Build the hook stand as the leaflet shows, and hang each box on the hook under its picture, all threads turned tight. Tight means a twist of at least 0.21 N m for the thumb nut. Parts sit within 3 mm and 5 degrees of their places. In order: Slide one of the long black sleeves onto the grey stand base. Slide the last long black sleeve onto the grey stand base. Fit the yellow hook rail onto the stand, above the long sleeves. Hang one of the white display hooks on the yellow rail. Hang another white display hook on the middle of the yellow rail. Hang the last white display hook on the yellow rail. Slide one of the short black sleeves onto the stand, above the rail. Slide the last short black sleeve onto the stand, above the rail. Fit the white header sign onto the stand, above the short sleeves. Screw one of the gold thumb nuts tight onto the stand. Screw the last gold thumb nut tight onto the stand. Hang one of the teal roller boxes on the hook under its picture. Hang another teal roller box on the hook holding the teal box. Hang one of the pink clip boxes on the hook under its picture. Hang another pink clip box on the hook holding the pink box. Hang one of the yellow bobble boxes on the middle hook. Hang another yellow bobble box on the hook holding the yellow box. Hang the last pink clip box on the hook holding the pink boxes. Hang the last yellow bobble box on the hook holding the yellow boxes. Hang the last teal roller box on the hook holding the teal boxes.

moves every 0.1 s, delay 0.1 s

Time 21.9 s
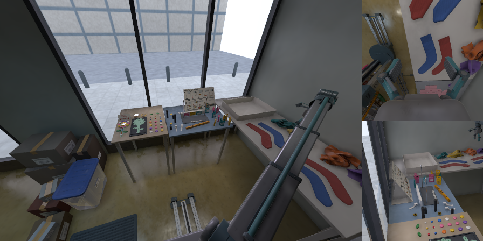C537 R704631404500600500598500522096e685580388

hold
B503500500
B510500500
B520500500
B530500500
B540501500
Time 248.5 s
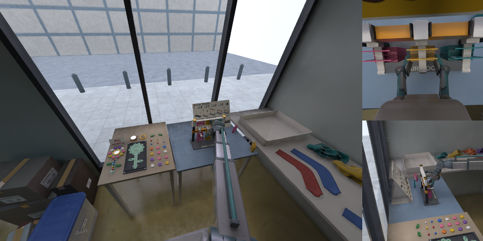C537 R565692450490588545598501521051e566639400

hold
R501495495
R503486487
R513474481501498500503
R529464479501495500500
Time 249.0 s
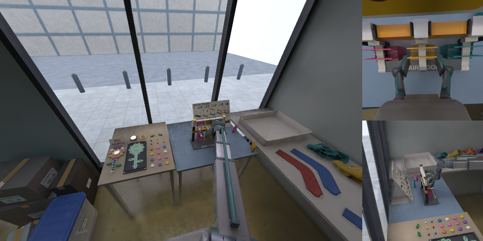C537 R565690448490589545598501521061e566638398

R548464488502491500500
R563472503502487500500
R572484519502484501500
R575495530502483501500
R576503536502484500500
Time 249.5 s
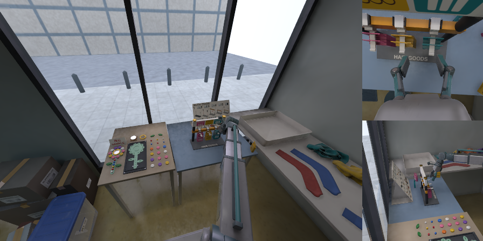C537 R584678446483587546594500533064e585628396

R575508539501485500500
R574511541500487500500
R573513542500489500500
R572514543499491499500
R571515543499492499500
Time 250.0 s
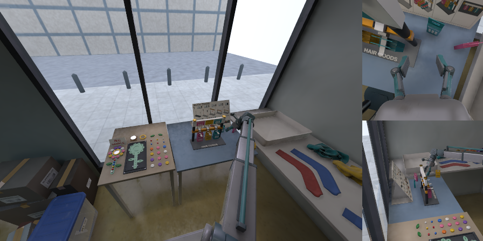C537 R614681462473587542585501552064e618631416

R569515542499494498500
R564515539499495498500
R553512532499497498500
R539509524499498499500
R524506515
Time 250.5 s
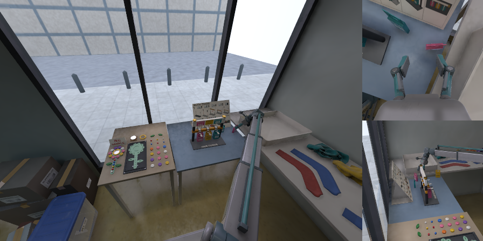C537 R641687479471588538580500560064e645636435

hold
R504501503
hold
hold
R500500500
hold
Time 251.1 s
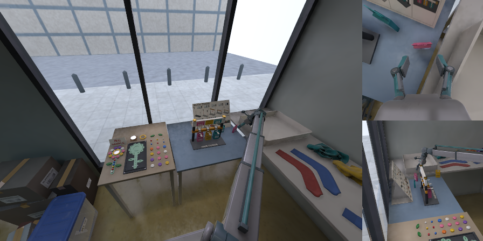C537 R648688482472588538580500560064e651637440

hold
R497512505500499500500
R493523509500498500500
R490532513
R490533514
R490532513500499500500
R491528512
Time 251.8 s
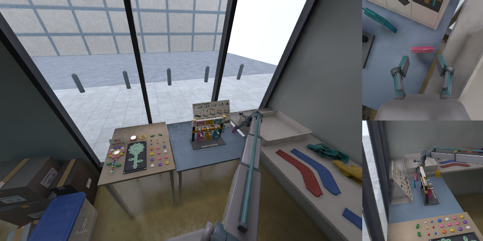C537 R645696486471588537579500562064e649644443

R494519508
hold
hold
R499501500500500500486
hold
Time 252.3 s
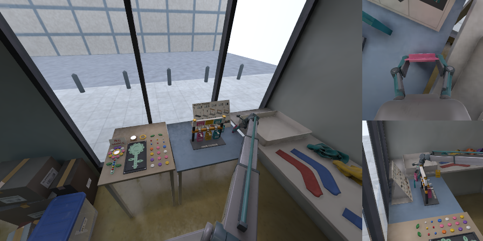C537 R643704489471588537578500562064e647651446

hold
hold
hold
hold
hold
hold
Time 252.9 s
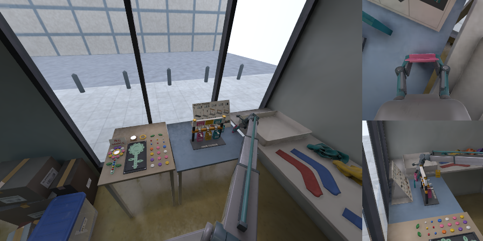C537 R643704489471588537578500562051e647651447

R498487498500501500500
R494475493500503500500
R480467476501507500500
R465469458502512501500
R453475444502515501500
R447482438501516501500
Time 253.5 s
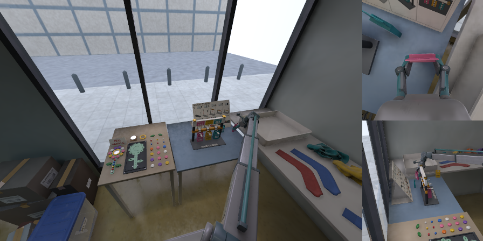C537 R637696483473588539582500557051e640644439

R444490437500516500500
R442494437500516500500
R439497439499515500500
R437499441498513500500
R432501448498511500500
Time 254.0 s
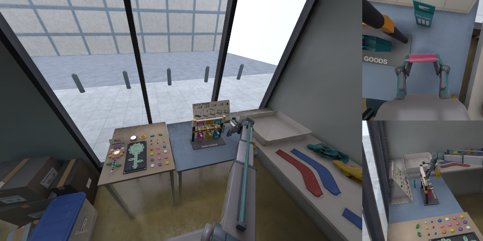C537 R615690457482587545593500537051e613639409

R427502456499510500500
R421502465499508500500
R418502474499506500500
R416501481499504500500
R416501487
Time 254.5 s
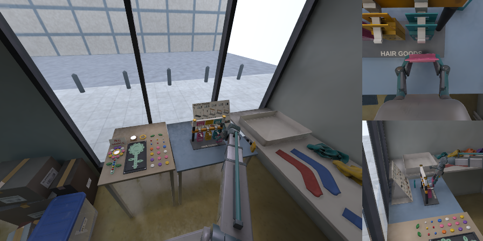C537 R584691440489588546597500523051e582639390

R419501492500502500500
R426501495
R442501498
R460501499
R479500500
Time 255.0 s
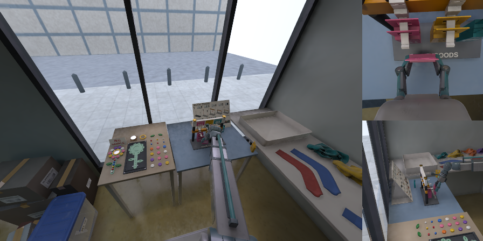C537 R553692436491588546598499520051e554639385

R490500500
hold
R499500500
hold
hold
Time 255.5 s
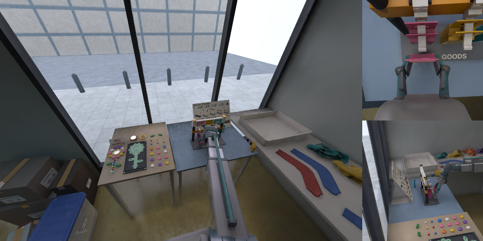C537 R547692436491588546598500521051e550639385

hold
R500503503
R499506506500499500500
R499506510
R498504512
R498501512
R497501511
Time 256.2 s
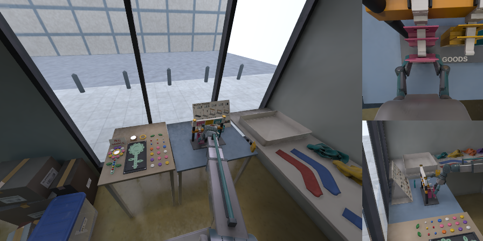C537 R547693438490588546598500521051e550641388

R498502508
R499503505
R500503503
hold
hold
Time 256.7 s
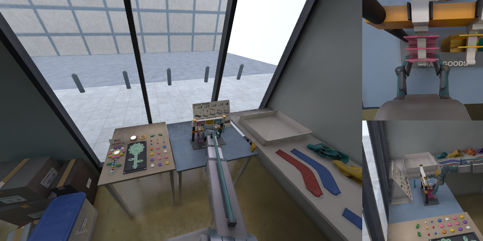C537 R546694442490588546598500521051e549641391

hold
R500500500500500500510
hold
hold
hold
R500498498
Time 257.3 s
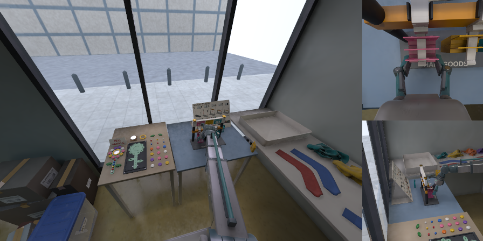C537 R546694442490588546598500521061e549642391

R502490491
R506480482500500500503
R521469473500497500500
R538464469500494500500
R558469473500490500500
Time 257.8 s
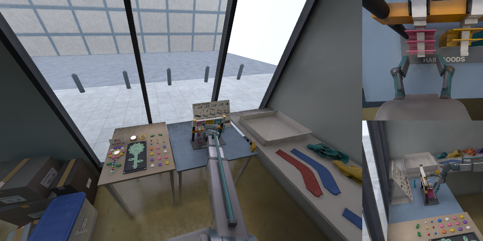C537 R548689437490588546598500522064e551637386

R572477481500488500500
R581486488500487500500
R585490493500487500500
R586493495500488500500
R587495496500489500500
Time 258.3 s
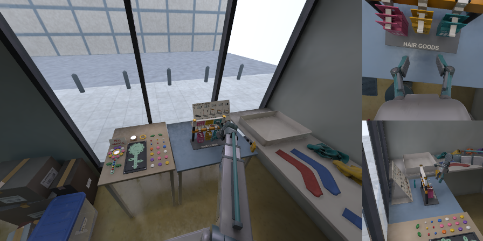C537 R577680429482588543593500537064e578629381

R587497497501489500500
R587498498501488500500
R587501498500485500500
R587504498500481500500
R587508498500476500500
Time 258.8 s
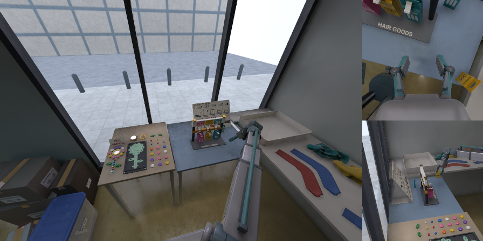C537 R612678428475588540585500553064e614628384

R586511498500471500500
R586514498500466499500
R584516498500463499500
R580517498500462499500
R572516498500464500500
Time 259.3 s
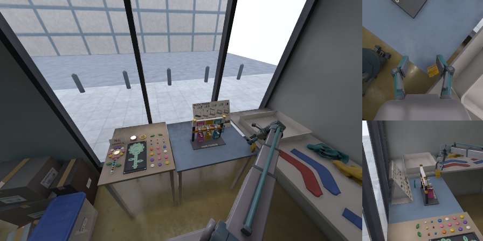C537 R648683427461588527556500583064e653632394

R555513499500471500500
R538510499500479500500
R520506499500488499500
R509503499
hold
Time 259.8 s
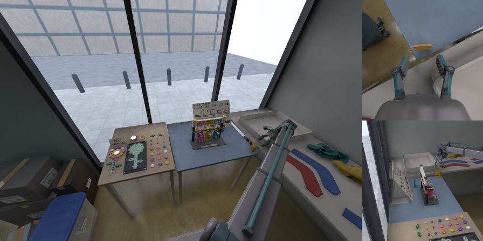C537 R669688427454588510521500598064e678637404

R501500500
hold
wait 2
R494511502
R488522503
R483532504
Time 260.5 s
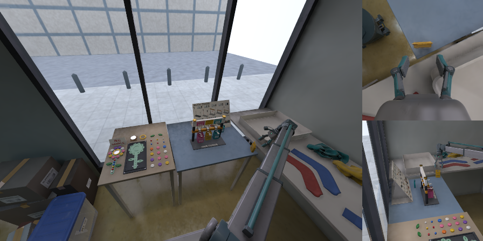C537 R670689427454588509519500598064e678637404

R482534504
R483532503
R485528503
R490518502
R495510501
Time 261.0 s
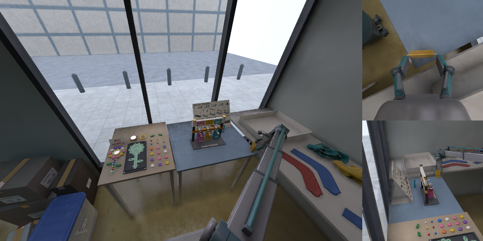C537 R663701428454588509519500598064e672649405

hold
R500501500500500500486
R500500500
hold
hold
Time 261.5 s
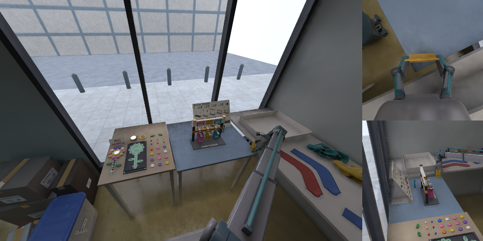C537 R662704429454588509519500598062e671651405

hold
hold
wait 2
R494487501500502501500
R485474502500505501500
R462464506500513502500
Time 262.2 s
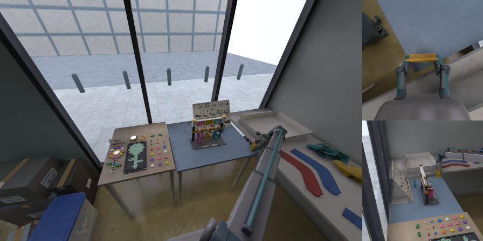C537 R661702429454588510520500598051e671650405

R440464509501521503500
R422471511501528503500
R413479511501531501500
R409488510500533499500
R408494509499534498500
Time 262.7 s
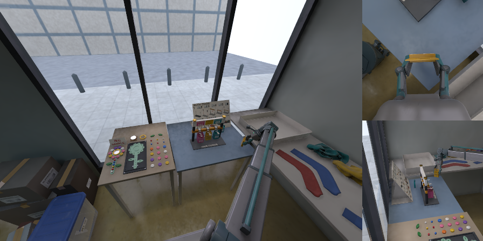C537 R634690433458587525551500586051e647639400

R408498509498534498500
R408501509498533499500
R408503509499533499500
R408504510499532500500
R412505510500531500500
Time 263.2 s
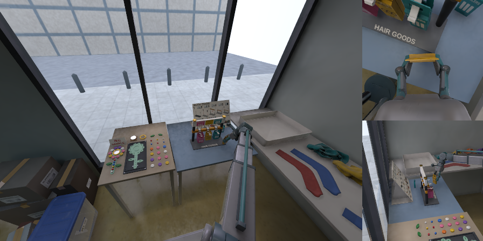C537 R596690437476589539585500553051e604638393

R419505510501528501500
R437504508502522501500
R455503505502515501500
R475501503501508501500
hold
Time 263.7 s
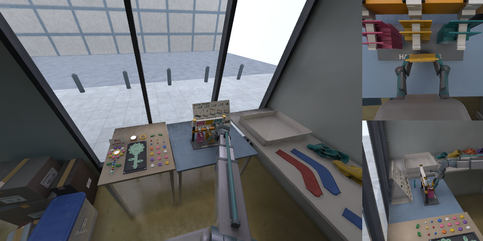C537 R569692440490588546597499523051e570639390

hold
hold
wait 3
R500504502
R499506504
R498506508
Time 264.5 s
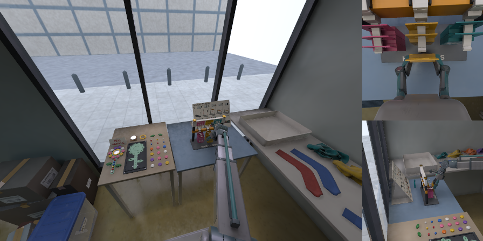C537 R567692440490588546598500521051e567640390

R497503512
R497501513
R498501512
R499502509
R499503505
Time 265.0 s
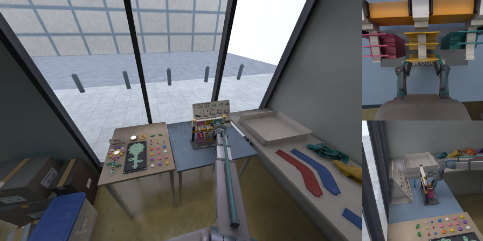C537 R566693444490588546598500521051e566641394

R499503503500501500500
R500502501
hold
hold
hold
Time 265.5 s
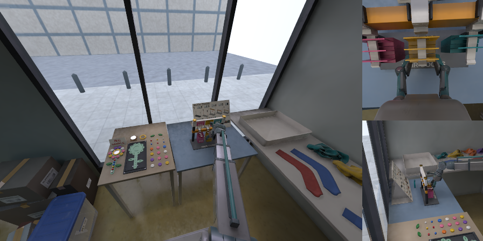C537 R566694446490588546598500521051e566642395

R500500500500500500510
hold
hold
hold
R501494495
R503484486
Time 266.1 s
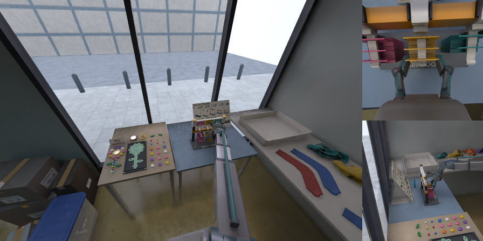C537 R566694446490588546598500521061e566642395

R513470480499495500467
R528458479497486499500
R546454490495475498500
R561457507493466497500
R570465524494459497500
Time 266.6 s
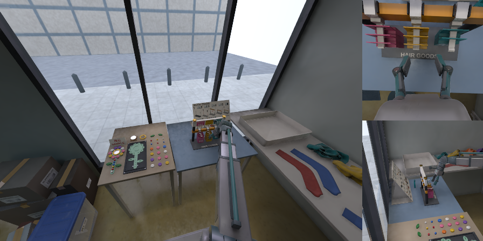C537 R573682440486590542595500533055e575631392

R574473536496456498500
R570486546499455500500
R561500557501456501500
R548515567500456500500
R536526574499455496500
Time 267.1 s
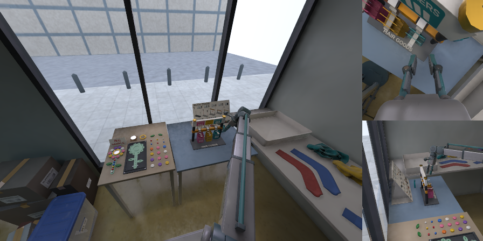C537 R601673454468592523560500580028e609622418

R525531575498456492500
R519533573498459489500
R513528562499465490500
R509521546499474492500
R505513529500484494500
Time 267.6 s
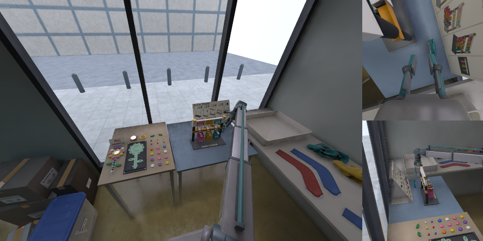C537 R612684484469595501504500600028e620630460

R503506514
hold
hold
hold
hold
hold
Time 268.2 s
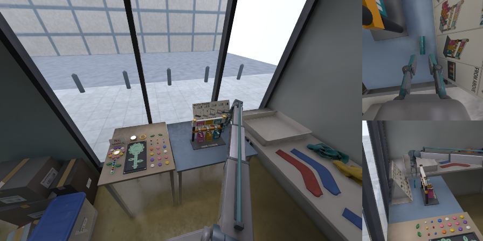C537 R614687491475597497490500599028e619632469

hold
R497512500
R493523500
R491533499
R490535499500501500500
R491534498
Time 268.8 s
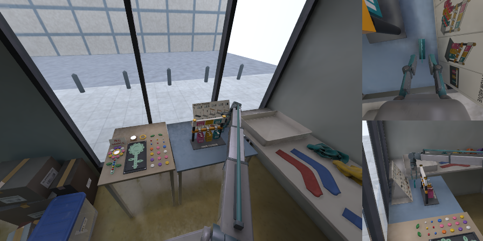C537 R612695491475597497490500599028e617637469

R492529499
R495520500
hold
hold
R500500500500500500486
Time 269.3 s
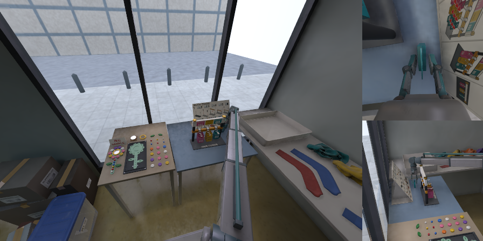C537 R609704490474597497491500600028e615647469

hold
hold
hold
hold
hold
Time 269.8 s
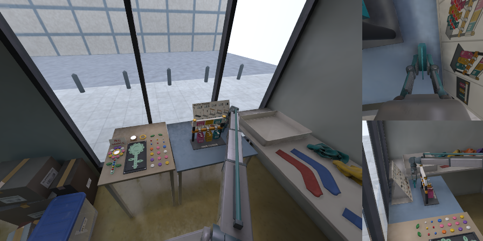C537 R609704491474597497491500600015e615647469

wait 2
R501484499500500501500
R505471496500499501500
R522473482500497501500
R539488467500495501500
R542502465500493500500
R533507472500492499500
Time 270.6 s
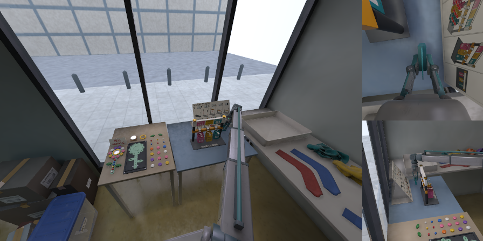C537 R615697486474596497488500599015e621641465

R519506484
hold
hold
hold
hold
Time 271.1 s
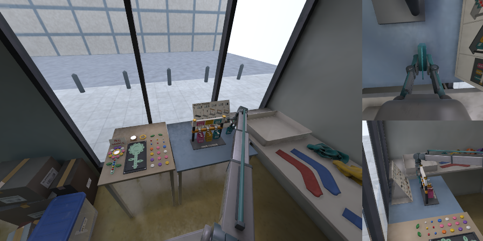C537 R623699479475597495481500598015e628642459

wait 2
R500507500
R500513500501500501500
R500516500
R500514500
hold
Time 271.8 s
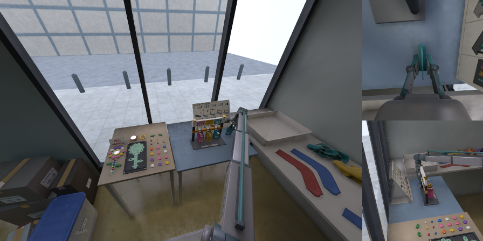C537 R624702479474597496481500598015e628645459

R500504500
hold
hold
R500500500500500500509
hold
hold
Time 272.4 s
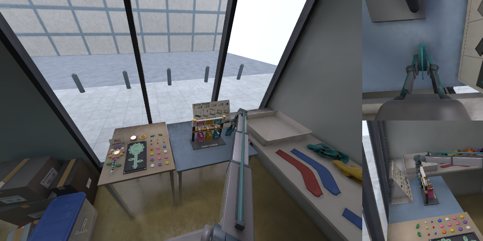C537 R624704479474596496481499598015e628647458

hold
hold
hold
R501498500
R503487501
R507474501
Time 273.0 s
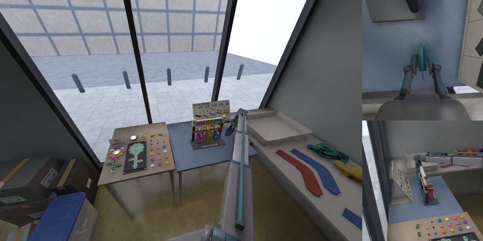C537 R624704479474596496481499598025e628647458

R509465501
R510464501500500500539
R507471500500503499500
R505478499500507499500
R502485496500513499500
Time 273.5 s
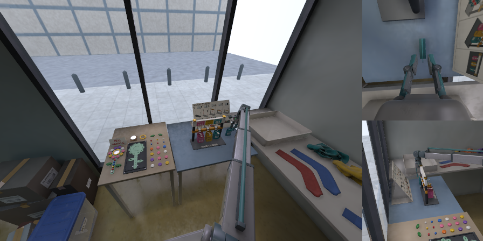C537 R627692479474597496482499598026e631636459

R501487495500518499500
R499488493500525498500
R498489491500531498500
R497491490500535499500
R497493490500536500500
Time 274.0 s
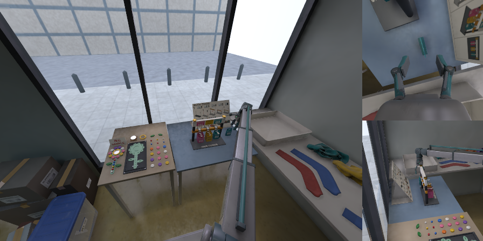C537 R627686477476597503509499600064e630631453

R496495490500536502500
R496496491501536504500
R495498491503537505500
R495501491505538506500
R494504490507540507500
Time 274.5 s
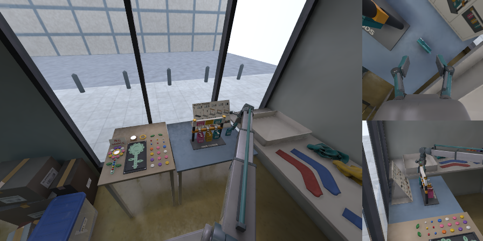C537 R626684473478596516557500582064e627629442

R494507489509542507500
R494509489510541507500
R495509490511538506500
R496508493509530504500
R498506495507521502500
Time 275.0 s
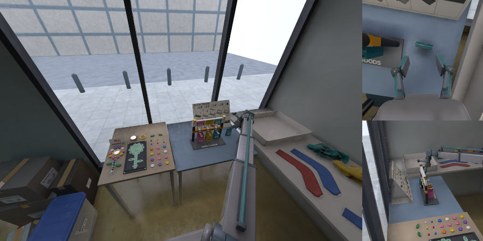C537 R623687469485591538593500538064e621634425

R499504497504512501500
hold
hold
hold
hold
